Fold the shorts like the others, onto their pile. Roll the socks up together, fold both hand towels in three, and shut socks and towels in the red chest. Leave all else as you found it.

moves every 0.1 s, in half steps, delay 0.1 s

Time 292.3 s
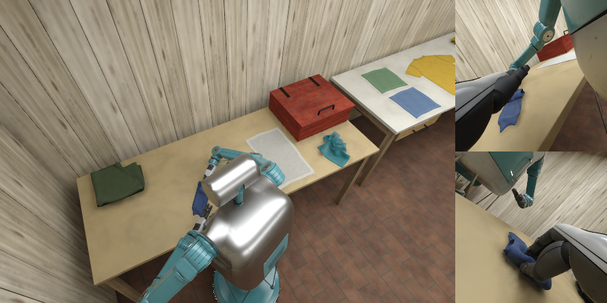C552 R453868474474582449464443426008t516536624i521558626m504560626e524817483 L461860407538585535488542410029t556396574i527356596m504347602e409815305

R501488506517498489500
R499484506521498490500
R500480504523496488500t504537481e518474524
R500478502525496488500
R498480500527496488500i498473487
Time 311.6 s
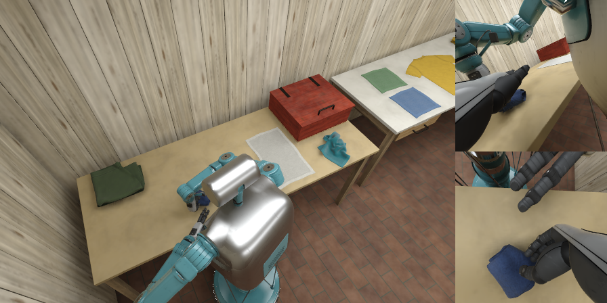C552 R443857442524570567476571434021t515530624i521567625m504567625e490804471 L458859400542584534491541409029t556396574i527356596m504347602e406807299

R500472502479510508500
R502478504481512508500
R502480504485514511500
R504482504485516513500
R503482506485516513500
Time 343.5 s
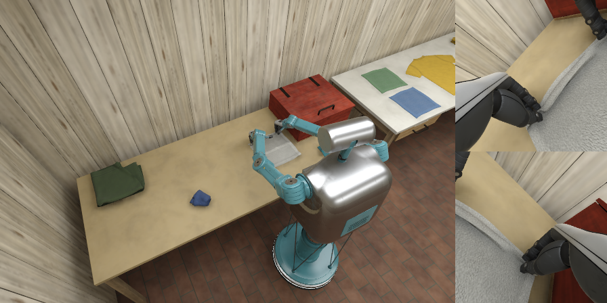C552 R575869583499600500457499590002t514536626i521553626m504554627e642809517 L531869561500600501533501406001t515464625i521447626m504448626e536807466

Rt503526491i499485494m500492496
Rt503527491m501492496
R504508500
hold
Ri495485494
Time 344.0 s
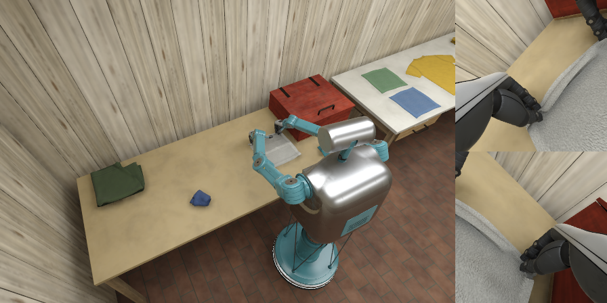C552 R575869583500600500457500590000t516539626i525552626m505553626e642809517 L531869561500600501533501406001t515464626i522448626m504448626e536807466

Rm500492496 L498508498
R502506498500500500500 L498504498
R504500498502500500500 L498500496500498502500
R506492497504500500500 L498492496502498502500
R509486495504500500500 L501484494504500502500
R507478491508500503500 L503476490506500503500
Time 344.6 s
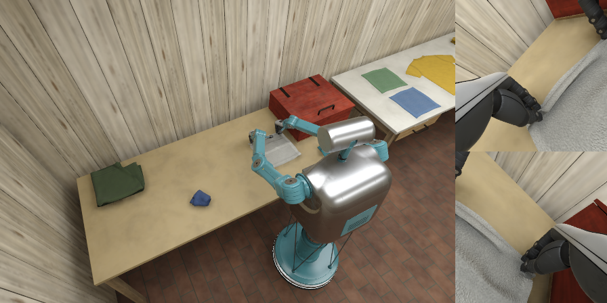C552 R575868583499600502457498590000t515539626i522552626m504553626e644811517 L530868561499600502534502406001t515464626i522448626m504448626e534808465

R509474485510500505500 L505474486510500505500
R512474479511500507500 L508472479514500505500
R514474473513500507500 L512472473514500505500
R515476469516500505500 L515476469514500505500
R515478469516500505500 L515480467516500505500
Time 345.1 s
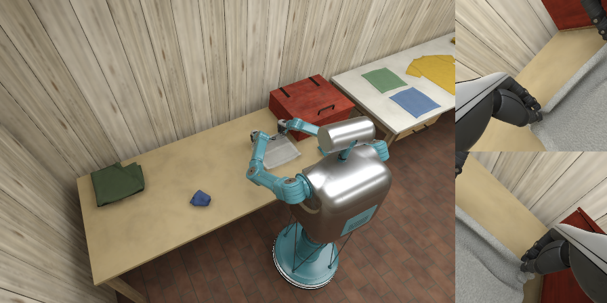C552 R578861578494599513457486589000t515539626i522552626m504553626e655817516 L533861556495599512533513407001t515463625i522447626m504448626e527814457

R515482469513500507500 L515482467516500505500
R517484467513500507500 L515484467514500505500
R512490477510500505500 L510488477510500503500
R505496490 L505496490
hold
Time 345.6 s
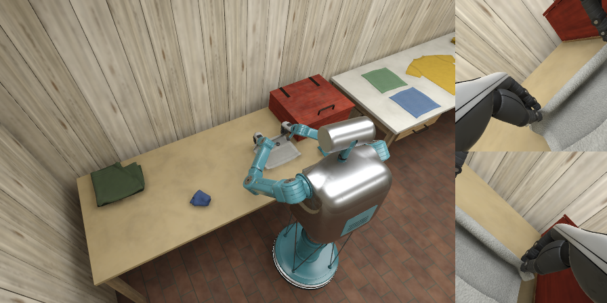C552 R581856571489596524458474587000t515539626i522552626m504553626e665823512 L536856549491597524533526409001t515463625i522447626m503448626e522821446

hold
hold
hold
R507492487506500503500e516502495 L505490484506502503500e491500483
R515484471513502507500e531510487 L513482471514502505500e485508467
R517482463515502507500 L517482461516502505500
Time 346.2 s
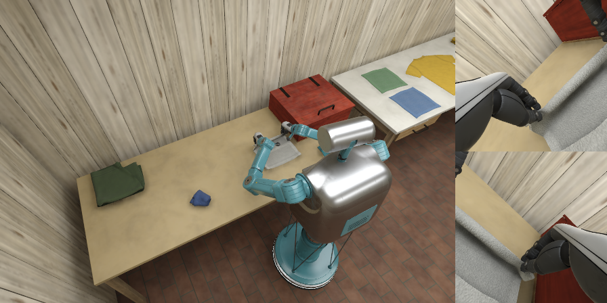C552 R582856570488596525458472587000t515539626i522552626m504553626e667823512 L537856548491596526532527409001t515463625i522447626m503448626e522821445

R517490463513500507500 L519490462516500505500
R517496465513500507500 L517496463516500505500
R519498464513500507500 L517498463514500505500
R517500461514500505500 L517500463514500505500
R517506463514500505500 L517504463514500505500
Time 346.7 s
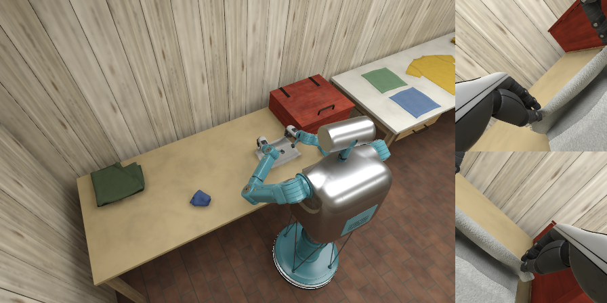C552 R586853560482591538462458582000t515539626i522552626m504553626e676828506 L541853538486591539530542414000t515463625i522447626m503448626e520826434

R517510463512500505500 L517510463512500505500
R519510464512500505500 L517512463512500505500
R519512464512500505500 L517512463514500505500
R517514463511500507500e527512472 L515514463514500505500e504514460
R515516465513500507500e524510474 L515516465512500505500
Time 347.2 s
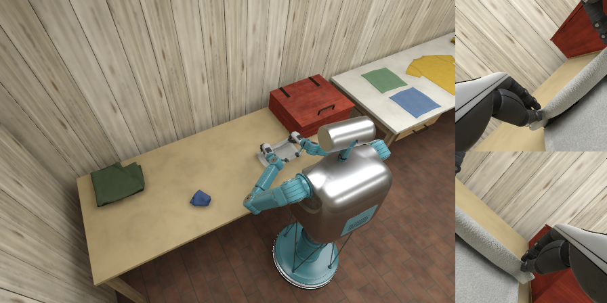C552 R591854551477585548464447577000t515539626i522552626m504553626e683833497 L546854529482585550528553420000t515463625i522447626m503448626e522832422

R515518469514500505500 L515518467512500505500
R515522471510500503500 L515520471512500503500
R512524473508500503500 L512524473510500503500
R512526477508500505500 L510526475508500503500
R510528479506500505500 L510528477506500503500
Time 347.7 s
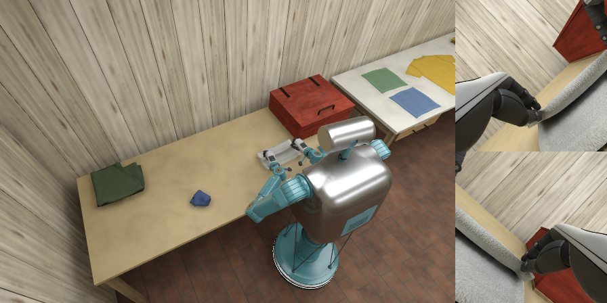C552 R594859543474578556466438571000t514539626i522552626m504553626e689835490 L549859520480578559526562426000t515462625i522447626m503448627e524835413

R510528483506500503500 L508526483506500503500
R507522487 L505524486506500503500
R505518490504500500500 L503518490
R503514494 L503514492502500502500
hold
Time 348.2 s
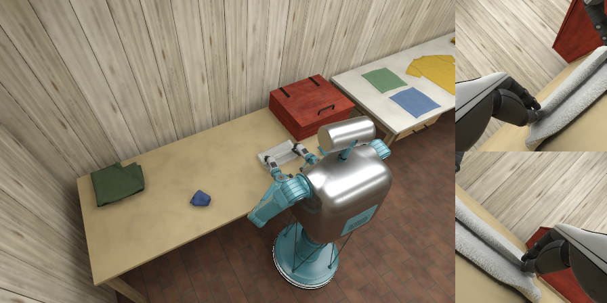C552 R596865539472575560468434568000t514539626i522552626m504553626e691837485 L551865516478575563524566429000t515462625i522447626m503448627e527837408

R502502500
hold
hold
R500500500
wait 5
R500498502 L500498502500500498500
R500494502t502518493i498490496m500496497 L500494502498500498500t502484494i498510496m501504497
R500492504498500500500t501500498i499505500m500508499 L500492502t501500498i499493500m501492499
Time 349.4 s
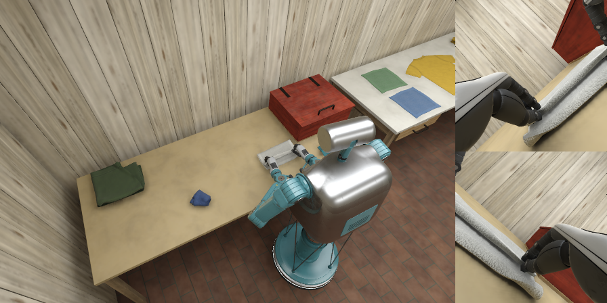C552 R597866538472575560468433567000t514539626i522552626m504553626e691837485 L551866516478574563524567430000t515462625i522447626m503447627e528837407

R500492504t501486499i499513500m500517500 L498492504498498500500t500513499i500483500m501488498
R500492504496500500500t502483498i500520500m500518500 L498492504496498498500t500517499i500482499m500483499
R498492502t501484499i500519499 L500492504t500515500i500486499m500487500
R498494502498500498500t500493500i500511499 L500494504498500500500t500507500i500495499
R498494502498500498500t500498500i500503499 L500494504498500500500
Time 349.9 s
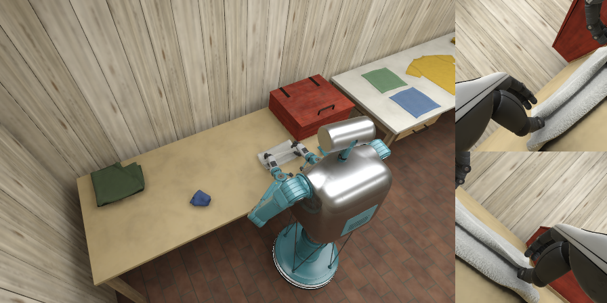C552 R596864539472576559468435569032t515523624i521569626m504571625e691837486 L551864517479576561526565428032t515477624i521429626m504430625e527837408

R498494504496500500500 L500492502496500498500
R498492504 L500492502
R500494498496500498500 L502496498494502499500
R503496494494500495500 L505498494492502497500
R505498492492500495500 L505496488488500495500
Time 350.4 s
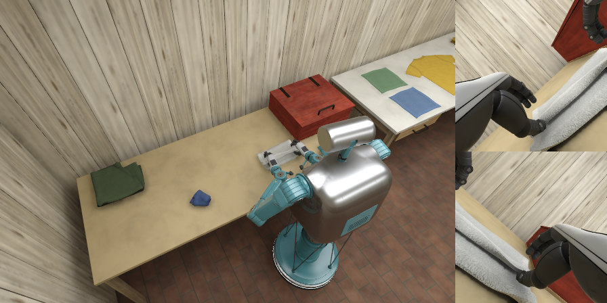C552 R596862539473578557467437571036t515522624i521572625m504572625e691836487 L551862517480578559526562426036t515479624i521428625m504428625e526836409

R507498489490500495500 L508496483484498495500e490494505
R507496487486502495500 L512494479480500494500
R508496483485502493500e503494510 L514492475479500492500
R508494483485500493500e503494512 L515490471477500492500
R510494483485500493500 L515490469477500492500
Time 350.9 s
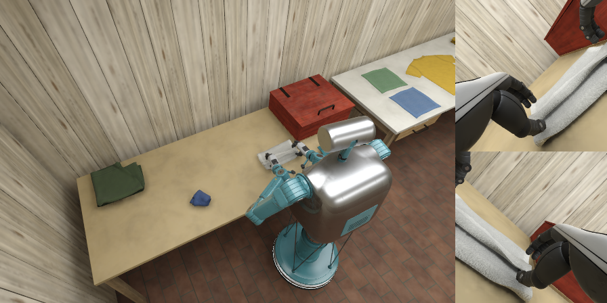C552 R598862536477585548464447577036t515522624i521572625m504572625e691836488 L554861512484587546529549418036t515479624i521428625m504428625e524835410

R510494481485500493500 L512488475477500492500
R508494481485500493500 L508488483479504492500
R508492481485500493500 L505486492482510494500
R508492481483500492500 L498484498486518499500
R508490483485502493500 L494484499488520499500
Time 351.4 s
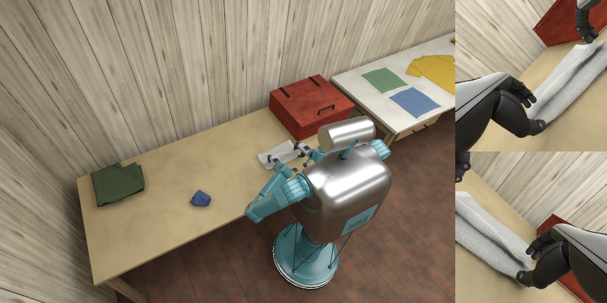C552 R601860530483592535461461583036t515522624i521572625m504572625e692835489 L557858505491596528529530409036t515479624i521428625m504428625e522833413

R506488482485502493500 L492482499488522499500
R502486482485504493500 L490480499488522499500
R498484480486508495500 L488478499488522499500
R494480477486508495500 L488478499488520499500
R490476477486508495500 L484476499488520499500
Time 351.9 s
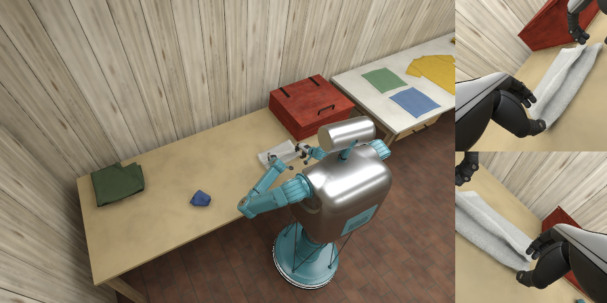C552 R602857524490597522462476589036t515522624i521572625m504572625e687836490 L555854505496598518510519402036t515479624i521428625m504428625e513827416

R484474476486508495500 L482474498488522499500
R480472474486508495500 L480474498488522499500
R476470474485506493500e437502508 L480472498488522499500
R474468474484508495500 L478470500488520499500
R474468476486508495500 L478472500490518499500
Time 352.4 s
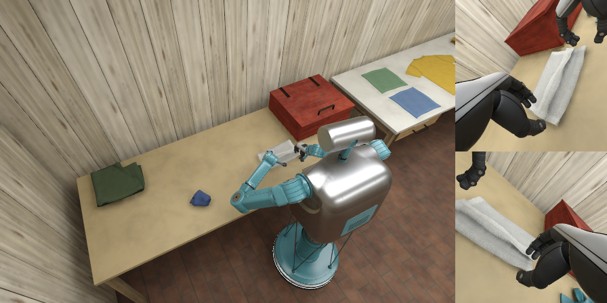C552 R598850517496599510468489594036t515522624i521572625m504572625e673838490 L550847504499600508490508401036t515479624i521428625m504428625e505817419

R476470478490506495500e437502488 L480476500492516499500
R478474482494502497500e437516444 L484480501492512499500
R485484489494502497500e438524406 L490486501494510499500
R497494494e460516428 L494492499
hold
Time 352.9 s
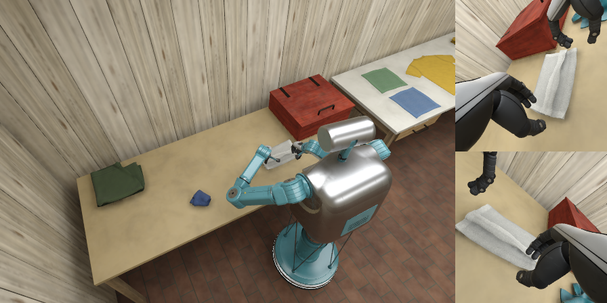C552 R592843512499600501472499596036t515522624i521572625m504572625e656840480 L546841504500600500476500403036t515479624i521428625m504428625e500811422

R502500500500502500500
hold
hold
R498502518498498500500 L501502512496496500500
R497502538494496497500 L504504524492492501500
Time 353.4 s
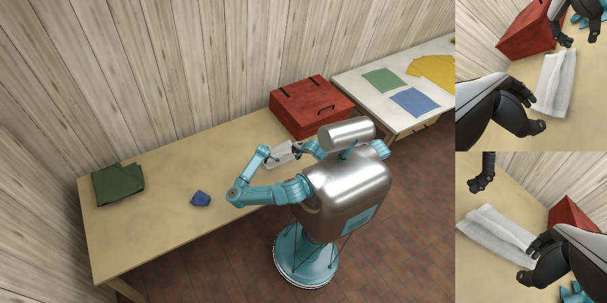C552 R592843511500600500473500596036t515522624i521572625m504572625e654841476 L545840504500600500476500403036t515479624i521428625m504428625e500810422

R495504558490496495500 L505508537490490501500
R494506566486496495500 L504512543486488501500
R494510568486496495500 L506514543484486501500
R494514564486494495500 L506518541484484501500
R495518558486494497500e500478546 L505522537486484501500
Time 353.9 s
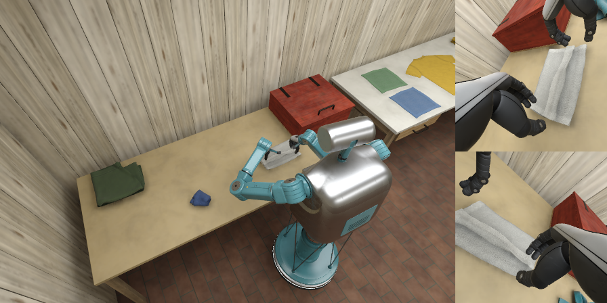C552 R591844525504599490470511595036t515522624i521572625m504572625e650838484 L547843512500599489485489402036t515479624i521428625m504428625e505811434

R497520552486494497500e509476555 L505524535486484501500
R500522548486496495500e511476553 L505526531486486503500
R498524542486496495500e508476547 L506528527486486503500
R497526534486494495500e508476541 L504530520484484501500
R498528526486494495500e511476537 L504532518484484501500
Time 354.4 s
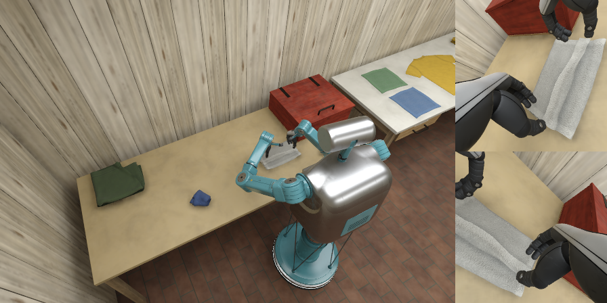C552 R590850539510597477466525591036t515522624i521572625m504572625e651831498 L548850521501597475500475403036t515479624i521428625m504428625e513812446

R498528520486494497500e509478533 L505532514486486501500
R501530514486496497500e510482527 L503534510486486501500
R501536508488494495500e510486523 L503538506488482501500
R502540504490494495500e510488519 L504542504490482499500
R500538500492496497500e509492511 L502538500492486499500
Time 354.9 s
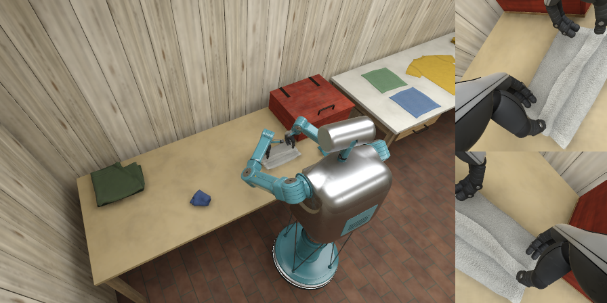C552 R590858543516593466463538585036t515522624i521572625m504572625e653826506 L549859524506592462514461409036t515479624i521428625m504428625e521812453

R500528500496496500500e507496507 L502528498496490500500
R500516498498498500500e504498502 L502514498498494500500
hold
hold
L500500500
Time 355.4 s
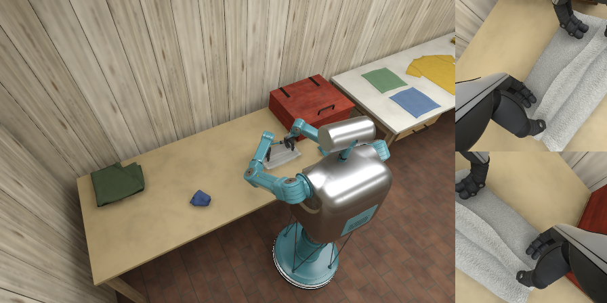C552 R591864543518591462461542582036t515522624i521572625m504572625e655824508 L550865523510590458521457412036t515479624i521428625m504428625e524813454

R502500498
R505502492 L503500494
R509504485498500500500e516502503 L507500487502500500500
R510504483e520500506 L508502483
R510502483e518502504 L508502483
R508500483m501500500 L508500483
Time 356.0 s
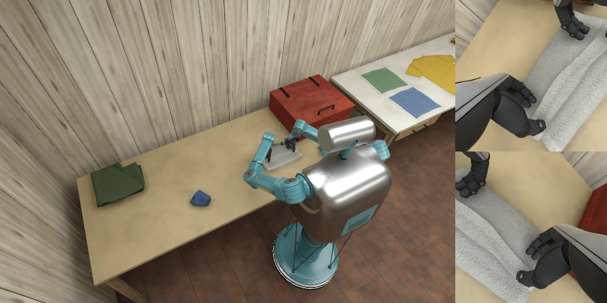C552 R592865541518591462461542582036t515522624i521572625m504572625e658825508 L551865521510591460521458412036t515479624i521428625m504428625e523815452

R508500483 L508500483
R508500483 L508500483
R510502483 L510500483
R510502483i501500501 L510500483
R510500483m500499501 L507502485
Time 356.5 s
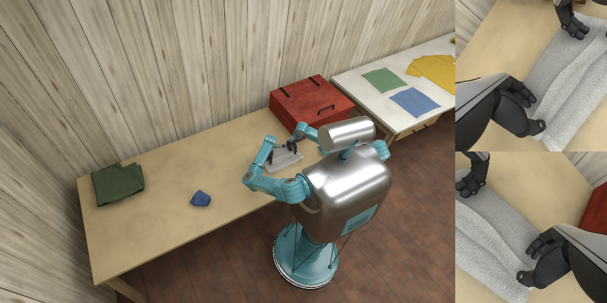C552 R594865536518591462461542582036t515521624i521572625m505572625e661827507 L553865517510591460521458412036t515479624i521428625m504428625e521817449

R508500483 L507500485
R507502485 L508500483e493500493
R508502483m499500500 L510500483
R508500483 L510500483
R510498483i499500499 L510498483
